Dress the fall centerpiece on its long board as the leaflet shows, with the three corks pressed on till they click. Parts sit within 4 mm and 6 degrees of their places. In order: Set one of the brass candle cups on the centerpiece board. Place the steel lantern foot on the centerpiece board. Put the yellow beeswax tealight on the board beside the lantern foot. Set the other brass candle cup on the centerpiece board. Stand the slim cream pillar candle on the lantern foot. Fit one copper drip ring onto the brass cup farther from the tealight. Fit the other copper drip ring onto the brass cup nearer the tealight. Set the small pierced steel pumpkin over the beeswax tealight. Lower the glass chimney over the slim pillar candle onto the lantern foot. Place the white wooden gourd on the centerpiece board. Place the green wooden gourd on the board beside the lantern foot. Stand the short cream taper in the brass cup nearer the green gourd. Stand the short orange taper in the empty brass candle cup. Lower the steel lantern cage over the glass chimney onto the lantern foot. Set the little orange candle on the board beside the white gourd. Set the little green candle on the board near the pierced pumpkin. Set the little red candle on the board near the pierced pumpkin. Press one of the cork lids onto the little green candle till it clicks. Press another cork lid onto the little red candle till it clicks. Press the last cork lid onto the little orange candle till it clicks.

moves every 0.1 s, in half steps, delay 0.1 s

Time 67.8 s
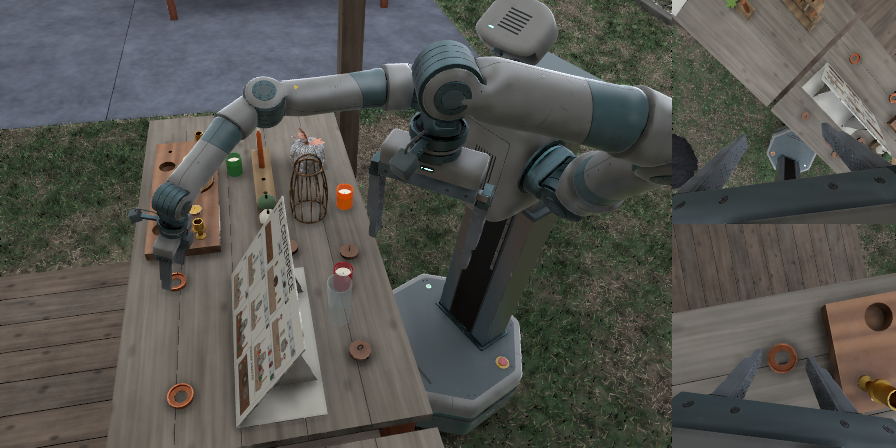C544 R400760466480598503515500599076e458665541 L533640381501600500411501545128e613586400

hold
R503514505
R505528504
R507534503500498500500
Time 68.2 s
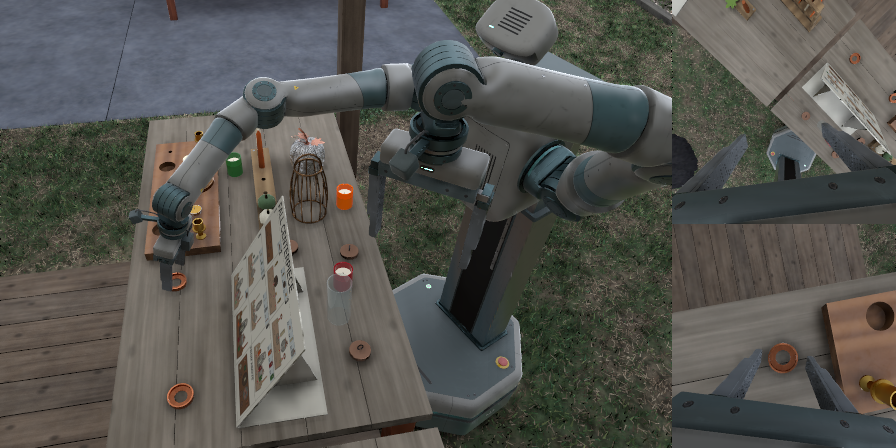C544 R400761466480598504515500599076e458665541 L533640381501600500411501545128e613586400

R505528504
R506518505
hold
R508502504
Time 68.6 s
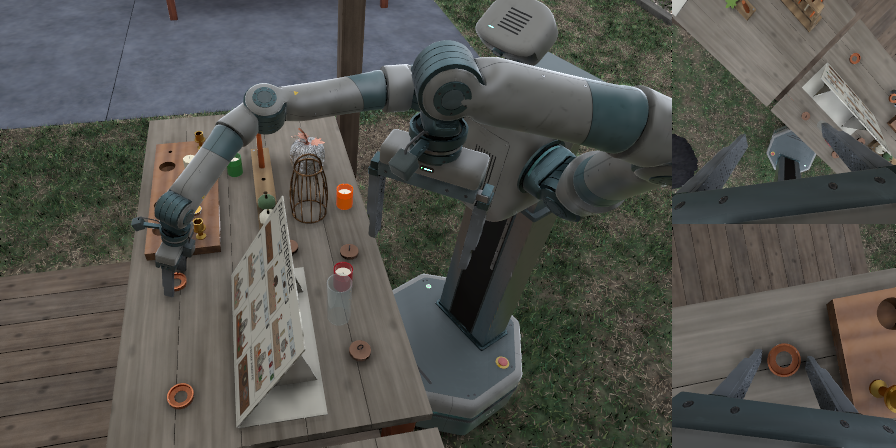C544 R400766466480598503515500599076e458668540 L533640381501600500411501545128e613586400

hold
R510500503500498500460
R510500503502498499460
R508498504502498499460
R510498503499498498490
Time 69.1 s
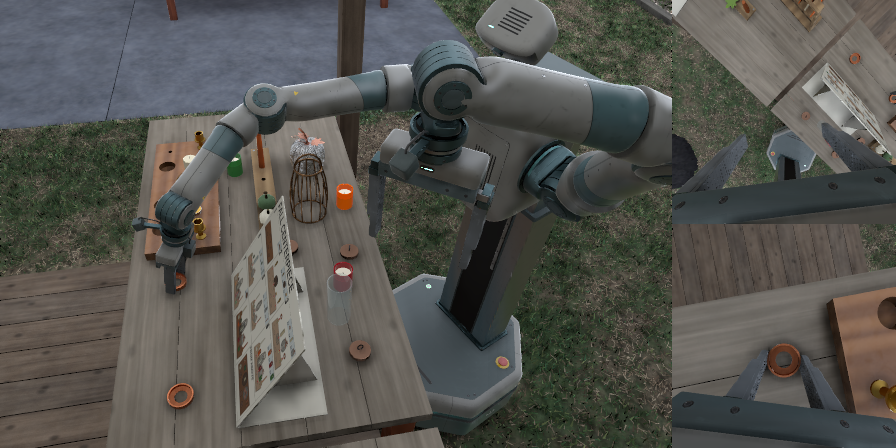C544 R400766466480598504515500599055e458669540 L533640381501600500411501545128e613586400

R509484506500498500490
R504460509500498500490
R502432523
R503410542e511484470
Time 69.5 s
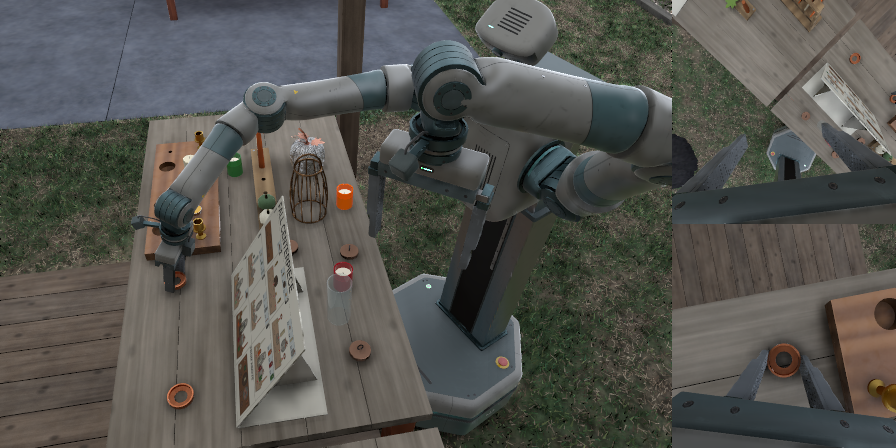C544 R399764466479598504516500599055e458667541 L533640381501600500411501545128e613586400

R502400565e503472498
R496402588e500468514
R491414609e498478528
R491428619
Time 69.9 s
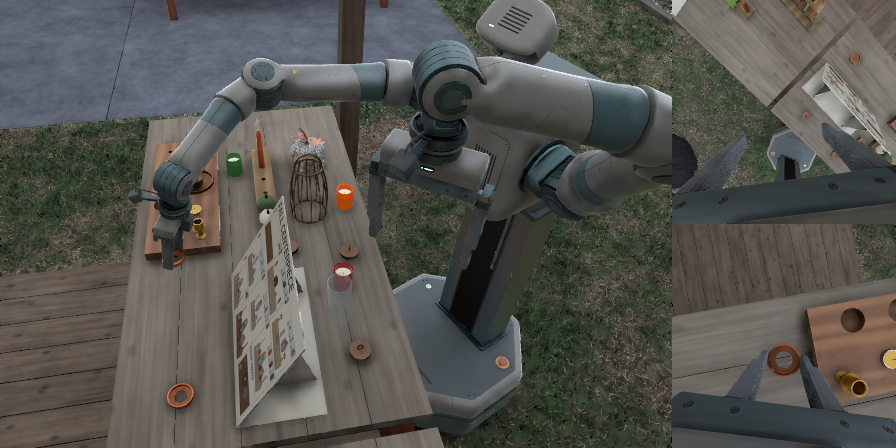C544 R400749475479598503514500599055e456656552 L533640381501600500411501545128e613586400

R491438626
R492448631
R491454633
R489460635
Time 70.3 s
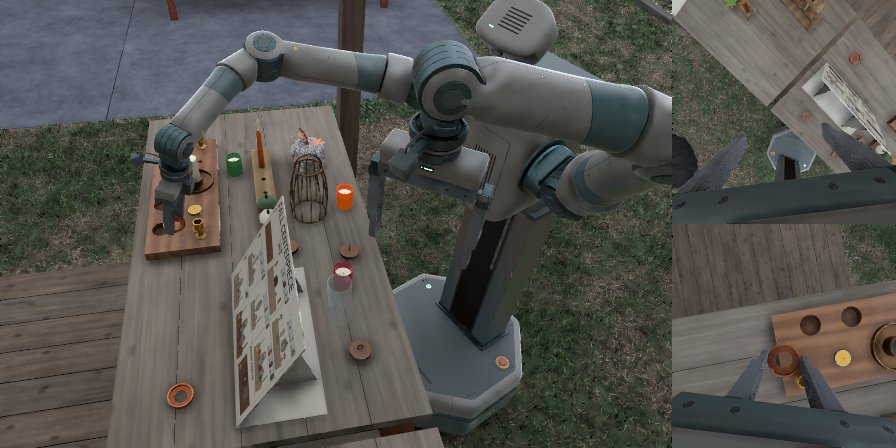C544 R398738494479598503515500599055e456649572 L533640381501600500411501545128e613586400

R491464636
R489470637
R489474637
R490478639e511512546
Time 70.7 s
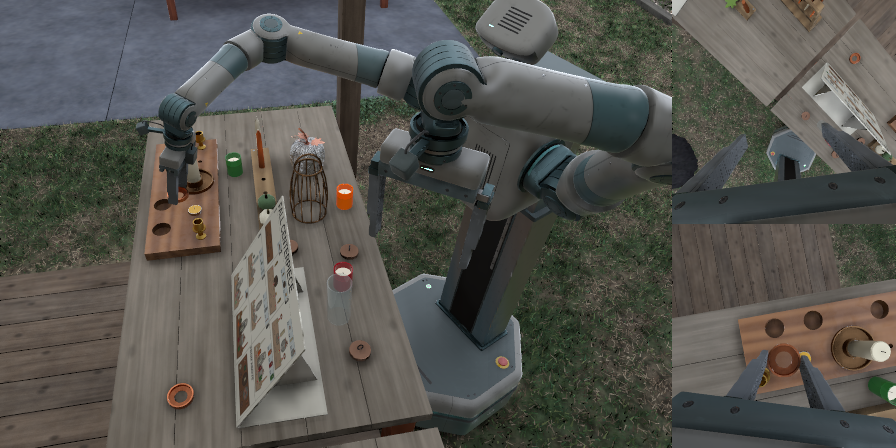C544 R397732517479598503515500599055e459647592 L533640381501600500411501545128e613586400

R490482639e513508542
R490486639500500500500
R490490639
R490492639
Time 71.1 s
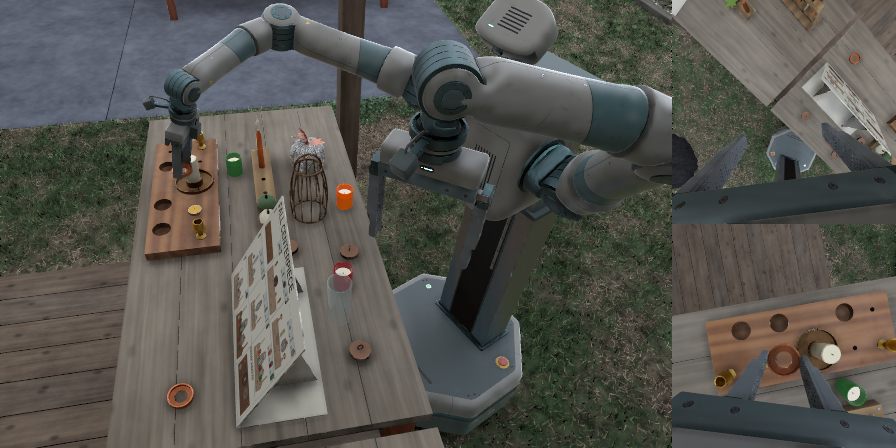C544 R395729540479598503514500599055e465648610 L533640381501600500411501545128e613586400

R489494637
R487496638
R488500640
R488502640e514516527
